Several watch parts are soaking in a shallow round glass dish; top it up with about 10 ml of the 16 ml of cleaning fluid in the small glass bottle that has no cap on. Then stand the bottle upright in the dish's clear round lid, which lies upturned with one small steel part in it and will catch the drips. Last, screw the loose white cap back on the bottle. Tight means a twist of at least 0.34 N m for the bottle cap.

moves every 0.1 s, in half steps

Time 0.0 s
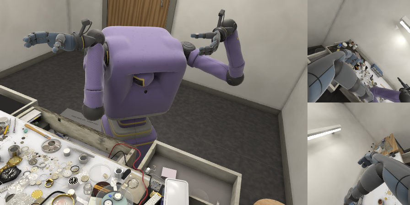C533 R417578434471508405404498529083t517489604i526592607m507592607e456648449 L553571476404520479474475593083t517511604i526408607m507408607e622623520

R499498503 L499498503
hold
L498500501
R498500501e497510514 Le498504508
Re496512524 Le499502513
Re494512528 Le499502517
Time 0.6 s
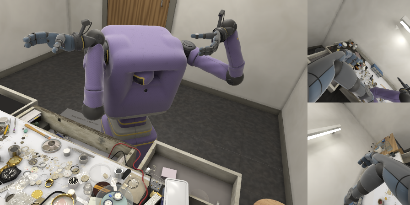C533 R417578434471508405404498529083t517489604i526592607m507592607e455648451 L553571476404520479474475593083t517511604i526408607m507408607e622622521

Re494514530 L501502502e498504518
R501500502e492512536 Le497502521
Re491512542 Le496500524
Re489510545 Le496498527
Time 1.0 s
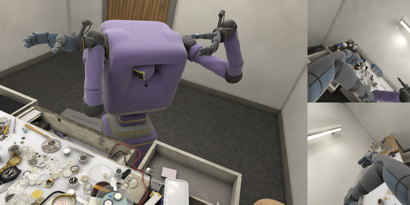C533 R417578434471508405404498529083t517489604i526592607m507592607e454650458 L553572476404520479474475593083t517511604i526408607m507408607e622622526

R498500501e488510548 Le494496528
Re489508550 Le494496528
Re489504550 Le494496528
Re489500550 Le494494528
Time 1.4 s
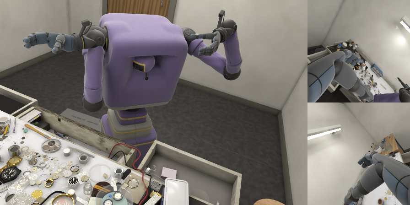C533 R417578434471508405404498529083t517489604i526592607m507592607e451651468 L553572476404520479474475593083t517511604i526408607m507408607e621621532

R498498504e489498550 Le492492529
Re488496551 Le492492529
Re488494551 Le492490529
Re488492548 Le492490529
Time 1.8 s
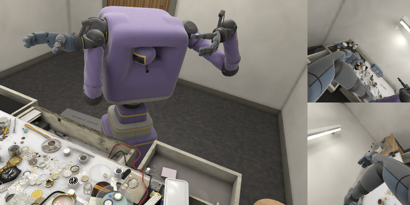C533 R417578434471508405404498529083t517489604i526592607m507592607e448651480 L553571476404520479474475593083t517511604i526408607m507408607e619619539

Re488490541 Le492490524
Re490490533 Le494492520
Re495492525 Le495492515
R499496503e498492518 L498496504e495494510
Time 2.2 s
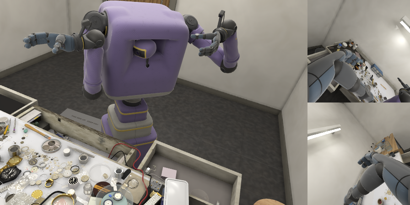C533 R417578434471508405404498529083t517489604i526592607m507592607e446649488 L553571476404520479474475593083t517511604i526408607m507408607e618617544

Re498494511 Le497496507
hold
hold
E522500
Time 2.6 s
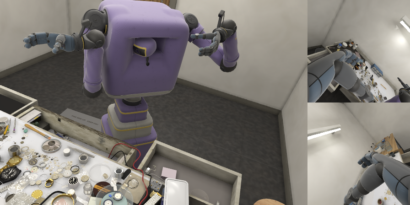C533 R417578434471508405404498529083t517489604i526592607m507592607e446648489 L553571476404520479474475593083t517511604i526408607m507408607e618616545

hold
hold
hold
hold
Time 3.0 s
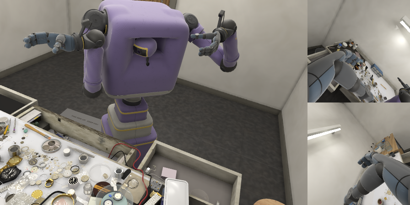C533 R417578434471508405404498529083t517489604i526592607m507592607e446648489 L553571476404520479474475593083t517511604i526408607m507408607e618616544

hold
R500500500502500499500t500501500i500499500m500499500
R510518490506494499500t500503501i500498500e473502505
R522538477513486500500t500509503i500493502m500496501e449508512
R529552466519482501500t500506501i500498500m500499500e451510515
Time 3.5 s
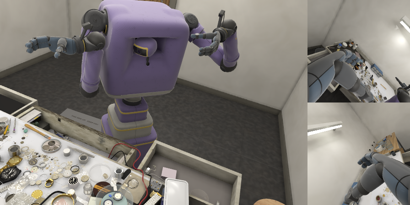C533 R420582431476513404403497524082t517492605i526590607m507590607e440649490 L553571476404520479474475593083t517511604i526408607m507408607e618616545

R537562459524480503500t500513502i500493501m500497500e460508515
R540566456524478503500t500500499i500497499m500497499e476510518
R541568455524476503500t500501499i500497499m500497499e492510518
R543570454526476502500t500498499i500496499m500496499e501508515
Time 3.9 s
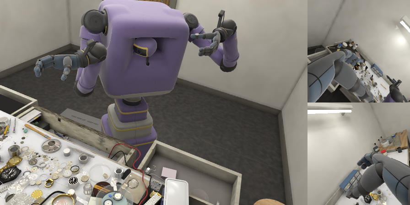C533 R429598421491530405401492507071t517499606i526585607m507585607e435651495 L553571476404520479474475593083t517511604i526408607m507408607e618616545

R543570454526476502500t500503500i500497500m500499500e503504510
R543568454526474502500t500515501i500489501m500494501e503502505
R543568454526476502500t500505500i500494500m500494500e504500500
R542568452523476501500e504498495
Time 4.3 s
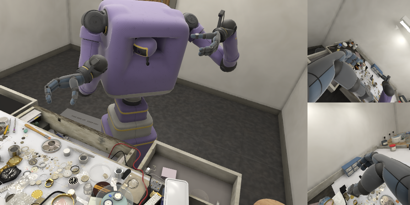C533 R439614410507549413401491487056t517507606i526579607m507579607e435652496 L553571476404520479474475593083t517511604i526408607m507408607e618616545

R540566453523476501500t500500499i500496499m500496499e504496491
R540566453526476502500m500499500e506492485
R542568452526476502500t500511500i500492500m500496500e507490480
R542568452524476503500t500504500i500495500m500495500e508488477
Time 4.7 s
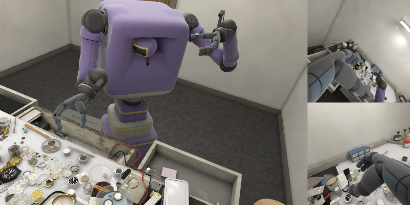C533 R449630398521564427406494468051t517508606i526575606m507575606e437651493 L553571476404520479474475593083t517511604i526408607m507408607e618616545

R540568453524476503500t500504500i500495500m500495500e509486475
R538568457522478502500i500495500m500495500e509486475
R532570462519482501500t500506500i500495500m500498500e509488479
R525570470t500502500m500496500e509492488
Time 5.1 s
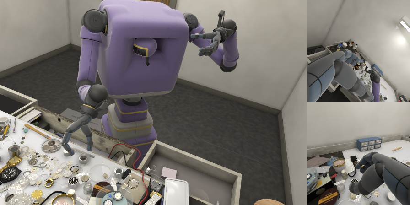C533 R457647388531576443412500452040t517513606i526569606m507569606e438648488 L553571476404520479474475593083t517511604i526408607m507408607e618616545

R517566477t500507499i500494499m500497500e502496495
R512556484t500499500i500499500m500500501e498498496 L499498503
R506540490500500500500t500508499i500494499m500497500
R503520496t500497500i500500501m500500501
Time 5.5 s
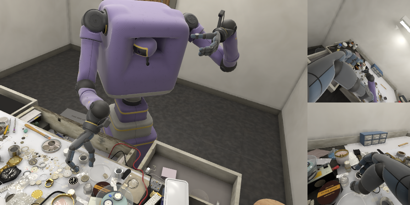C533 R460660384531577444413500451033t517517605i526566606m507566606e438648488 L553571476404520479474475593083t517511604i526408607m507408607e618616545

hold
R499498503i500502500m500502500
hold
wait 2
R499496503
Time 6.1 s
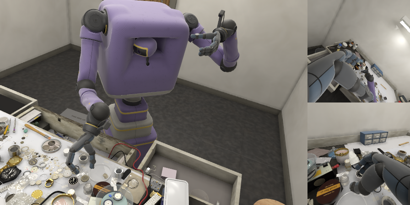C533 R461661384531577444413500451036t517514605i526566606m507566606e439648488 L553571476404520479474475593083t517511604i526408607m507408607e618616545

R497494504
hold
hold
hold
R506504485
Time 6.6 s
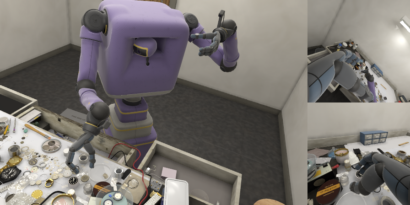C533 R460660384531577444413500451036t517514605i526566606m507566606e439648488 L553571476404520479474475593083t517511604i526408607m507408607e618616545

R513512470
R514514467500498500500
R512514473e505480472
R511512478e499480473
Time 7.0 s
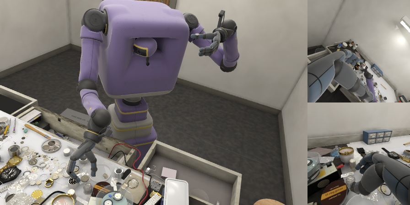C533 R464664377532577445413500451036t517514605i526566606m507566606e441644483 L553571476404520479474475593083t517511604i526408607m507408607e618616545

R507510483e502482478
R507508487e507484483
R507508487
hold
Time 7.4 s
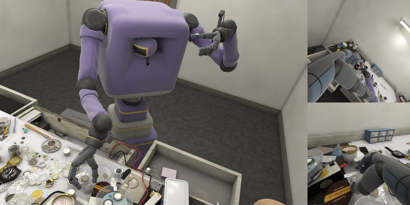C533 R465667373532577444413500451036t517514605i526566606m507566606e442641479 L553571476404520479474475593083t517511604i526408607m507408607e618616545

hold
hold
R499498503t500505500i500495500m500495500
hold
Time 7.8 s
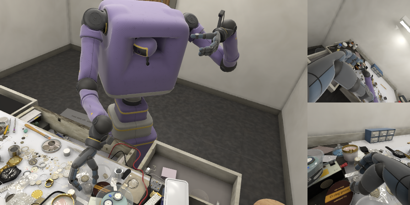C533 R465667373532577444413500451032t517516605i526564606m507564606e442641479 L553571476404520479474475593083t517511604i526408607m507408607e618616545

hold
Rt500504500i500495500m500495500
Ri500495500m500495500
Rt500503500
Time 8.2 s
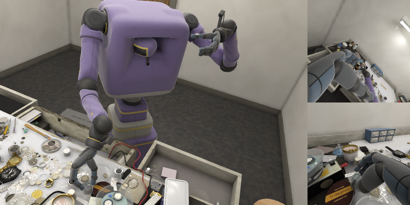C533 R466667373532577444413500451022t517520605i526558606m507558606e442641479 L553571476404520479474475593083t517511604i526408607m507408607e618616545

Rt500503500i500495500m500495500
Rt500503500i500495500m500495500
Rt500501500
Rt500502500i500499500m500499500
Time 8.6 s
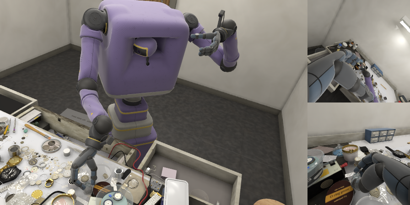C533 R466667373532577444413500451018t517521606i526554607m507554607e442641479 L553571476404520479474475593083t517511604i526408607m507408607e618616545

Rt500510498i500495498m500498499
Rt501517495i500491496m500496498
Rt501519495i500489495m500494498
Rt502519495i500487495m500493498
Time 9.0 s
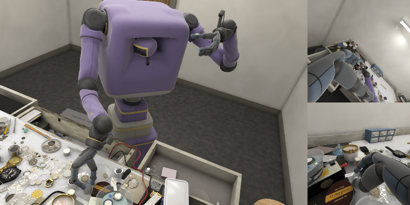C533 R466667373532577444413500451015t517524605i526554606m507554606e442641479 L553571476404520479474475593083t517511604i526408607m507408607e618616545

Rt502518495
hold
Rm500493497
hold
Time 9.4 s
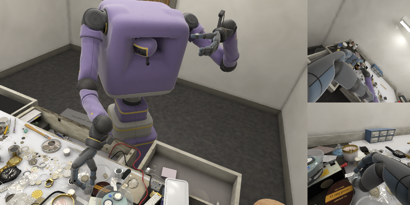C533 R466667373532577444413500451015t517524605i526554607m507554607e442641479 L553571476404520479474475593083t517511604i526408607m507408607e618616545

hold
R498478501
R498456501
R494436506
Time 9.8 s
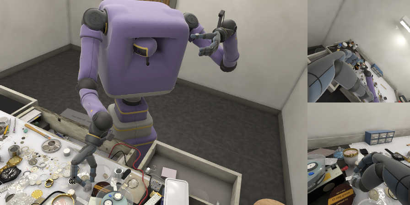C533 R465661373532577444413500451015t517524605i526554607m507554607e442640479 L553571476404520479474475593083t517511604i526408607m507408607e618616545

R485432515500498500500
R472450524500484500500
R463474532500470500500
R454490541499466498500
